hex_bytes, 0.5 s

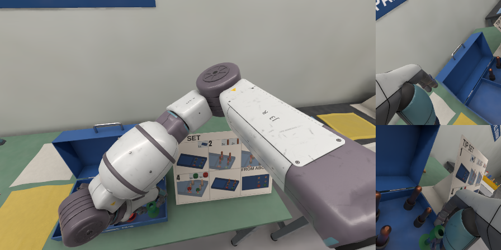R -140 571 192, 5 100 2, 77 -5 63, 27, tips 21 35 153, 30 82 155, 6 83 154. L -553 293 196, -1 100 1, -28 1 -96, 119, tips 22 14 152, 30 -130 154, 6 -130 154. Base. Head -10 42. Camera 650, 0 67 74, 100 0 0

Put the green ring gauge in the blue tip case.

8188008527AF809801E628008008008008008007FC7F27FD800800800800800800000800800800800800800800800800800800800800800
